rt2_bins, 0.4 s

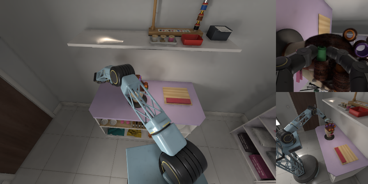R 820 183 204, 4 -93 -37, -11 -37 92, 15, tips 0 -20 176, 30 95 176, 0 18 178, -30 95 176. Base. Camera 18 191 937, 66 -10 -74, -15 -99 0

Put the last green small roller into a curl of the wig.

0 128 128 128 128 128 128 226 128 125 129 128 128 128 128 134 129 128 128 128 128 128 128
